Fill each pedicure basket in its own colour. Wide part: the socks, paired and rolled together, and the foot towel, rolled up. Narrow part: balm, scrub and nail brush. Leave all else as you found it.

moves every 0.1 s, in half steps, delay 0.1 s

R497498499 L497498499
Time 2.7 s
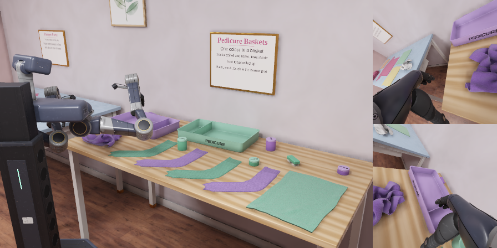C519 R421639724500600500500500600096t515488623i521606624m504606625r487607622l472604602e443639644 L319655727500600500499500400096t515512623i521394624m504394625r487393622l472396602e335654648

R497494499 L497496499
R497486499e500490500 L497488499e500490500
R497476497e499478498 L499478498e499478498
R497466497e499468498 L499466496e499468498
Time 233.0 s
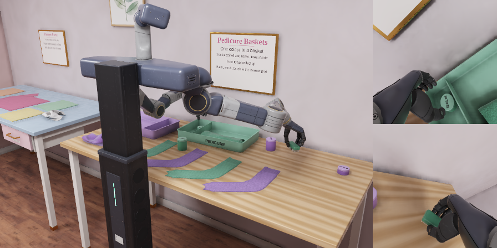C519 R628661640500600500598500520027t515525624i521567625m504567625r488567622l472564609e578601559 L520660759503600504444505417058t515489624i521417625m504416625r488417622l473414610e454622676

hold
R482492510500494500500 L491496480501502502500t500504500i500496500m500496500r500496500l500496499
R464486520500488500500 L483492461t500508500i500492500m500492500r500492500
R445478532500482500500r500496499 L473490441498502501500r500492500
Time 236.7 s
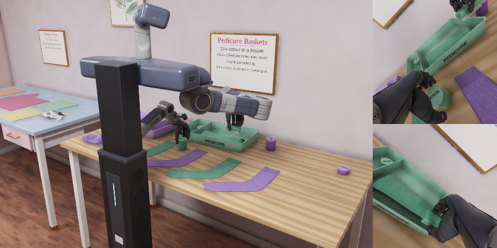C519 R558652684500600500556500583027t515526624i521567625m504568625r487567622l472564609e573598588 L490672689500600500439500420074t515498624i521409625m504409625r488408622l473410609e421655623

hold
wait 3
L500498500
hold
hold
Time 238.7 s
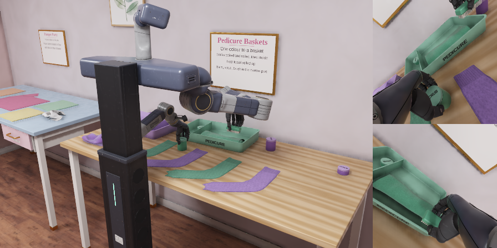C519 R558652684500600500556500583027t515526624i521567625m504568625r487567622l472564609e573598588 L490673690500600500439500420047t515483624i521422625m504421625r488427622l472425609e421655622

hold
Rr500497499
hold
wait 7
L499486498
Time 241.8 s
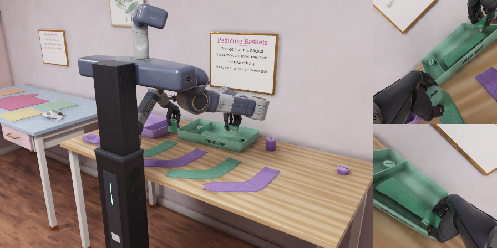C519 R553653687499600500556500583027t515525624i521567625m504568625r487567622l472564609e568598591 L476650702499600501439500421047t515484624i521423625m503421625r488428622l472427609e424653640

B500557499
L498498501499500498500 B500560499
Lt500480496i499512498m501508499 B500558499
B500553500
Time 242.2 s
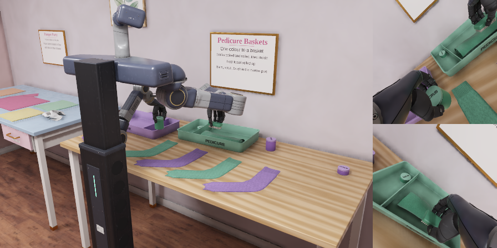C519 R532652703500600500556500583027t515525624i521567625m504568625r488567622l472564609e549598605 L455650718500600500439500421047t515484624i521423625m503421625r488428622l472427609e405653655

B500545500
Lr500503499 B500535500
B500522500
hold
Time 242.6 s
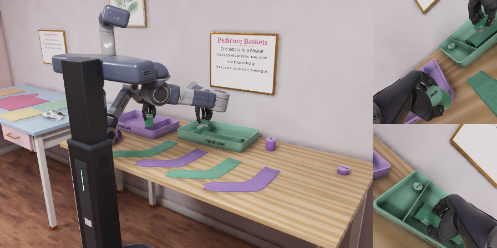C519 R517652715500600500556500583027t515525624i521567625m504568625r488567622l472564609e533598617 L440650730501600500439500421047t515484624i521423625m504421626r487428622l472427609e389653667

hold
hold
hold
hold
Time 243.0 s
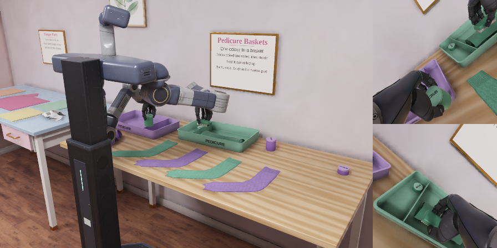C519 R518653714499600500556500583027t515525624i521567625m504568625r487567622l472564609e532598618 L441650729500600500438500421047t515484624i521423625m504421626r487428622l472427609e388653668

hold
hold
hold
hold
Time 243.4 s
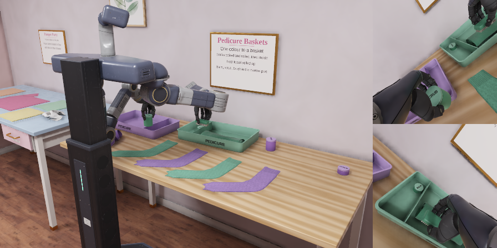C519 R517652715500600500556500583027t515525624i521567625m504568625r488567622l472564609e532598619 L440650730500600500439500421047t515484624i521423625m504421626r487428622l472427609e388653668

hold
R490500507
R481500519
R472502530
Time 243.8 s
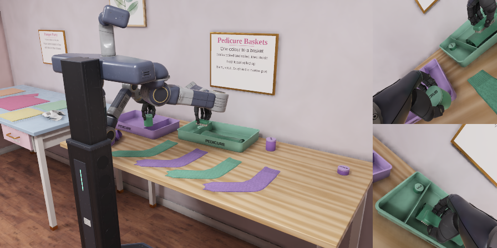C519 R516653716500600500556500583027t515525624i521567625m504568625r487567622l472564609e531598619 L440650730500600500439500421047t515484624i521423625m504421626r487428622l472427609e388653668

R463504537
R460504540
R461504542e472492549 Lt502480496
R461504542
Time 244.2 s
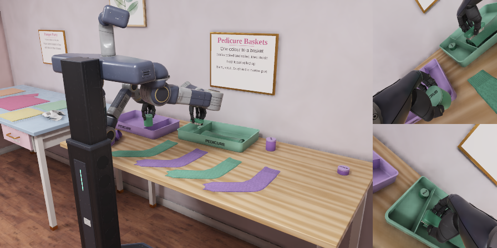C519 R508654724500600500556501583027t515525624i521567625m504568625r487567622l472564609e527599628 L440650730500600500439500421047t515484624i521423625m504421626r487428622l472427609e388653668

R460504540
R463510537
R469520535
R477528526
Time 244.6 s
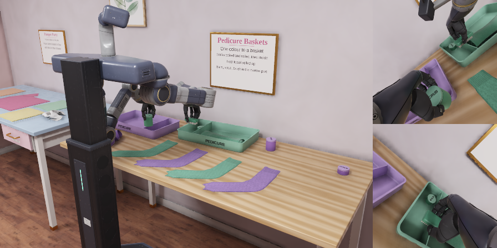C519 R501655732500600500556500583027t515525624i521567625m504568625r488567622l472564609e519599638 L440650730500600500439500421047t516484624i521423625m504421626r487429621l472427609e388653668

R486530517
R492524509
R495518504
R496510501
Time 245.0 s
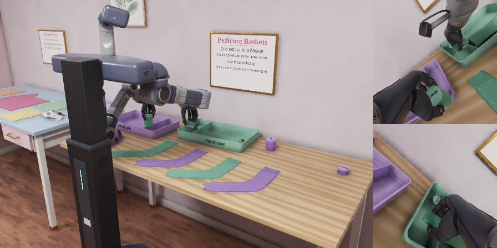C519 R497662737500600500556500583027t515525624i521567625m504568625r487567622l472564609e514601642 L440650730500600500439500421047t516484624i521423625m504421626r487429621l472427609e388653668

hold
hold
hold
R499504498
R498514501
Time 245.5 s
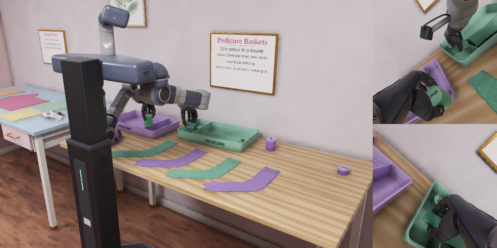C519 R497663738500600500556500583027t515525624i521567625m504568625r488567622l472564609e513602642 L440650730500600500439500421047t516484624i521423625m504421626r487429621l472427609e388653668

R496524501e490506507
R496530499e489510506
R497534499e489512504
R499532498 Lt500480496m501508498r500501500
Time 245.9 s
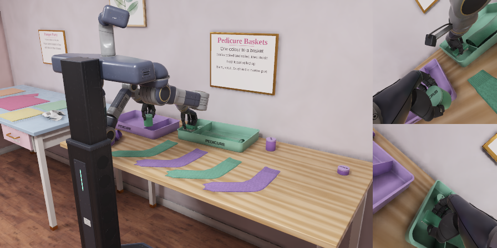C519 R497669738500600500556500583027t515525624i521567625m504568625r487567622l472564609e512604643 L440650730500600500439500421047t516484624i521423625m504421626r487429621l472427609e388653668

R501528497501500497500
R499526496
R499518496
R499512498
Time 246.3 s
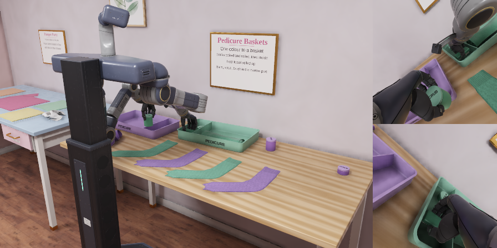C519 R497676738501600500556500583027t515525624i521567625m504568625r487567622l472564609e510607643 L440650730500600500439500421047t515484624i521423625m504421626r487429622l472427609e388653668

hold
hold
hold
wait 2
R499502498
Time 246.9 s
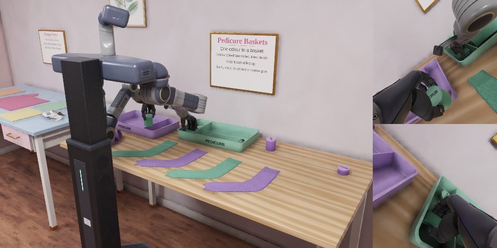C519 R497677738501600500556499583027t515525624i521567625m504568625r487567622l472564609e509608643 L440650730500600500439500421047t515484624i521423625m504421626r487429622l472427609e388653668

R499506498
R499508496
R499506496t500519495m500496499r501497499l499500500
R499506496
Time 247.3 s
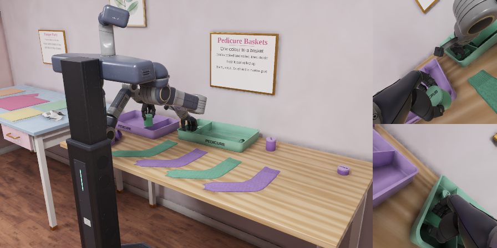C519 R497679738501600500556499583027t515525624i521567625m504568625r488567622l472564609e509608643 L440650730500600500439500421047t515484624i521423625m504421626r487429622l472427609e388653668

R499506498501500502500
R499508498
R499508496
R499498498
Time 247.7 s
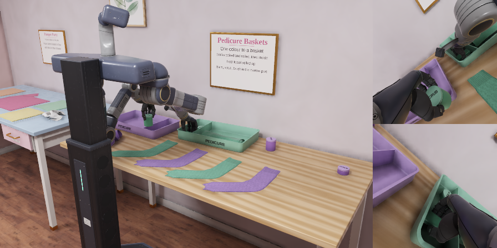C519 R497680738500600501556500583027t515525624i521567625m504568625r488567622l471564609e508609643 L440650730500600500439500421047t515484624i521423625m504421626r487429622l472427609e388653668

R499498498
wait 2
Rr500498500l501500500
hold
Rt500515496i500492498m500496499
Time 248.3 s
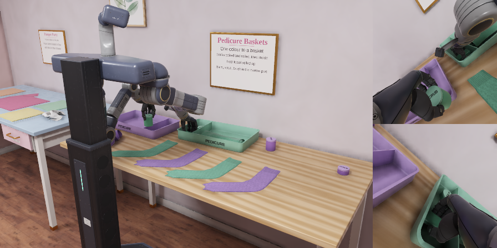C519 R497679738500600500556500583027t515525624i521567625m504568625r488568622l472564609e508609643 L440650730500600500439500421047t515484624i521423625m504421626r487429622l472427609e388653668

R499498496t500506499i500497500m500499500r500499500
R499498496498498501500t500499500i500501500m500501500r500500499l499500500
R499498498t500498500i500502500m500502500r500502500l499502500
R499498498500500500500t500497500i500503500m500503500r500503500l500504500
Rt500496500i500504500m500504500r500505500l500504500
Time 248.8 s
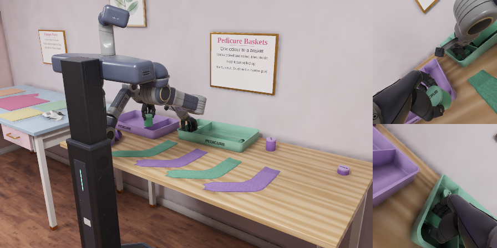C519 R497679738500600499556501583031t515523624i521569626m504569625r488569622l471565609e508609643 L440650730500600500439500421047t515484624i521423625m504421626r487429622l472427609e388653668

Rm500504500l500504500
R499498498i500503500r500503500l500509500
hold
Rl501506500
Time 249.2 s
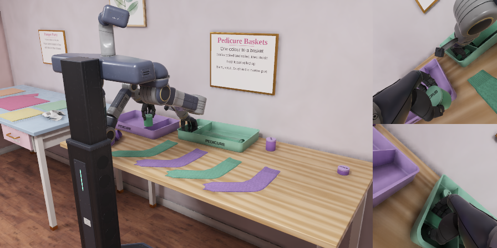C519 R497679738500600500556500583038t515520624i521573626m504574625r488574622l471572609e508609643 L440650730500600500439500421047t515484624i521423625m504421626r487429622l472427609e388653668

hold
R499496498l501501500
R499482498
R499462498
R501438496
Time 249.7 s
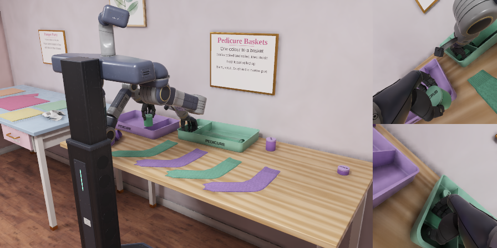C519 R496679738500600500556501583039t515520624i521574626m504574625r488574622l472576609e509608643 L440650730500600500439500421047t515484624i521423625m504421626r487429622l472427609e388653668

R504420492e524466497
R514420479e535464485
R527432460500502500500e545472469
R537444444
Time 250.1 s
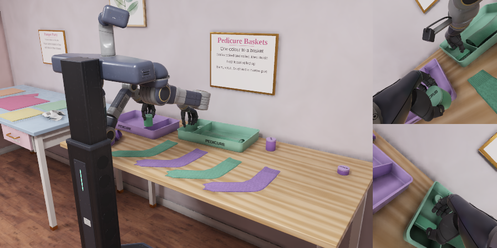C519 R498663737500600500556500583039t515520624i521574626m504574625r488574622l472576609e515602641 L440650730500600500439500421047t515484624i521423625m504421626r487429622l472427609e388653668

R543454436500500500500
R543464432
R543470430e544488435
R539478425
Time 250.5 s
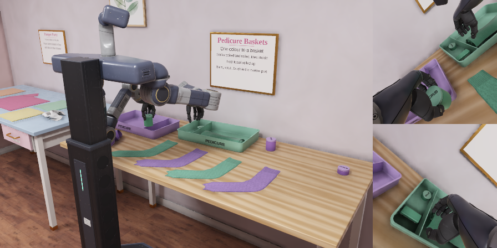C519 R506654726500600501556499583039t515520624i521574626m504574625r488574622l472576609e526600629 L440650730500600500439500421047t515484624i521423625m504421626r487429622l472427609e388653668

R535488420500502500500
R532496416
R533496418498502501500e524502423
R531498419498502501500e521498420
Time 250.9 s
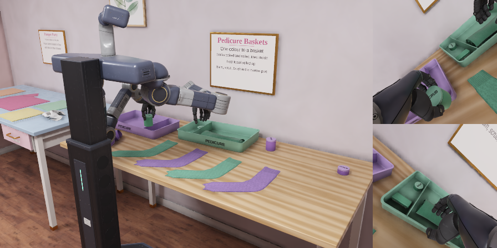C519 R515650707500600501557499582039t515520624i521574626m504574625r488574622l472576609e534600612 L440650730500600500439500421047t515484624i521423625m504421626r487429622l472427609e388653668

R531498419e516500417
R530498417500502500500e510500413
R530496417
R533496418498502501500
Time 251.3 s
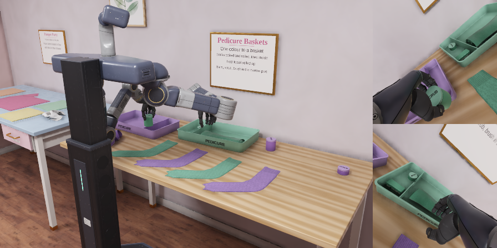C519 R522650689500600501558499581039t515520624i521574626m504574625r488574622l472576609e537600593 L440650730500600500439500421047t515484624i521423625m504421626r487429622l472427609e388653668

R531498419498502501500
R531498419e487492412
R531498419500502500500e480490412
R527498426e477490421
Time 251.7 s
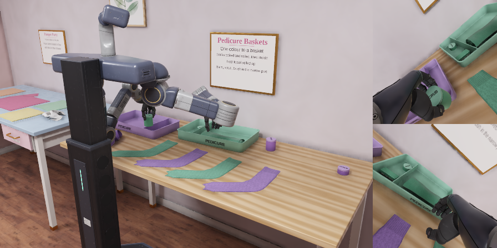C519 R530649671500600500559500581039t515520624i521574626m504574625r488574622l472576609e536599573 L440650730500600500439500421047t515484624i521423625m504421626r487429622l472427609e388653668

R522498438498502501500e479490435
R516498453e483490453
R511498467500502500500
R505498482
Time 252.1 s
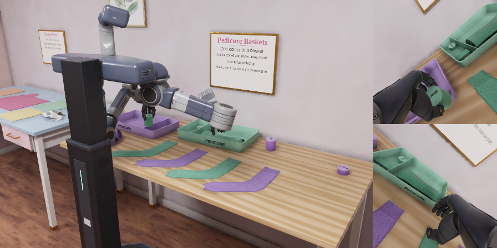C519 R535649658500600500560500580039t515520624i521574626m504574625r488574622l472576609e531597558 L440650729500600500439500421047t515484624i521423625m504421626r487429622l472427609e388653668

hold
hold
hold
hold
L516498503
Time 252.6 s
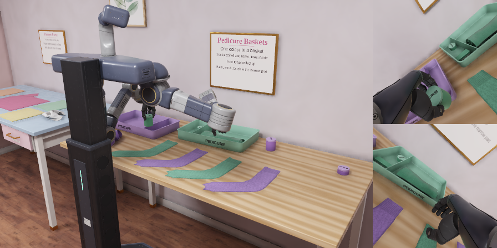C519 R536649656500600500561500579039t515520624i521574626m504574625r488574622l472576609e530597556 L440650730500600500439500421047t515484624i521423625m504421626r487429622l472427609e388653668

L536496507
L559494513
L573494519t500480496m499508497r501501500
L580494521
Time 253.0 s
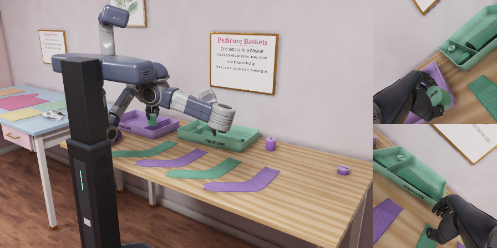C519 R536649656500600500561500579039t515520624i521574626m504574625r488574622l472576609e530597556 L448650731500600500439500421047t515484624i521423625m504421626r487429622l472427609e391652673

L582494520
L581494518502498499500
L581494518
L581496518
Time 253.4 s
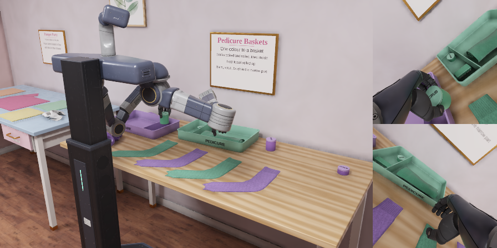C519 R536649656500600500561500579039t515520624i521574626m504574625r488574622l472576609e530597556 L466649736500600500439500421047t515484624i521423625m503421625r488428622l472427609e400647682

L579500519
L579504519
R497498499 L579506519
L581508518
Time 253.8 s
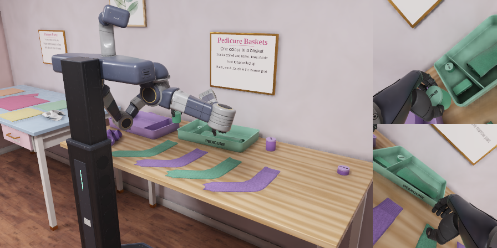C519 R536649656500600500561500579039t515520624i521574626m504574625r488574622l472576609e530597556 L484649741499600500439500420047t515484624i521423625m503421625r488428622l472427609e410640688

L579508517
L568506516
L557506513
L543504511
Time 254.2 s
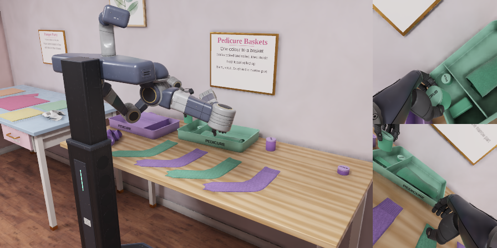C519 R536649656500600500561500579039t515520624i521574626m504574625r488574622l472576609e530597555 L502652745499600500439500420047t515484624i521423625m503421625r488428622l472427609e421631692

L530502507
L512498505
hold
hold
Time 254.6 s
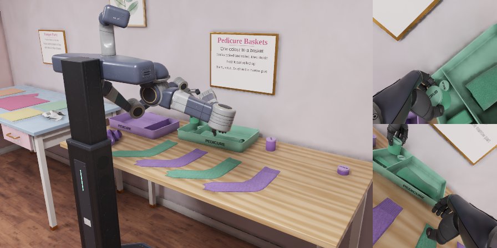C519 R536649656500600500561500579039t515520624i521574626m504574625r488574622l472576609e530597555 L509653746500600500439500420047t515484624i521423625m503421625r488428622l472427609e426626693

L497498499
L497498499
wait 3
L496498499m501508499
hold
hold
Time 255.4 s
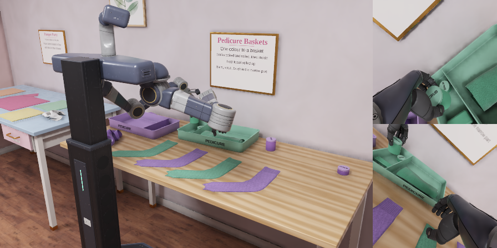C519 R536649656500600500561500579039t515520624i521574626m504574625r488574622l472576609e530597555 L509653746500600500439500420047t515484624i521423625m503421625r488428622l472427609e425626693

hold
L496506501
L496518501
L496532499
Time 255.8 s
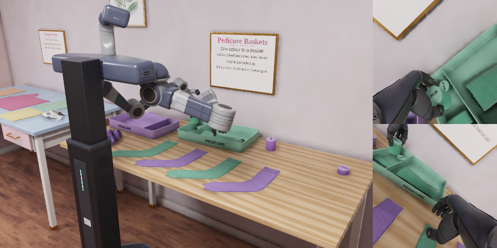C519 R536649656500600500561500579039t515520624i521574626m504574625r488574622l472576609e530597555 L509654747500600500439500420047t515484624i521423625m504421625r488428622l472427609e425626693

L496538499
L496542499498500501500
L496542499
L496538499
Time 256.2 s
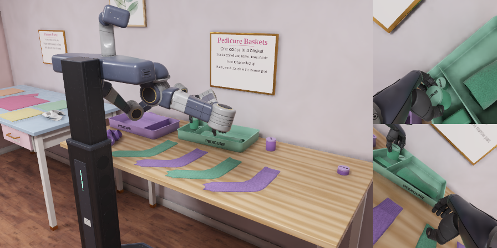C519 R536649656500600500561500579039t515520624i521574626m504574625r488574622l472576609e530597555 L509663747499600500439499420047t515484624i521423625m504421625r488428622l472427609e424628691

L496530499
L497522499
L497514499
L498506501
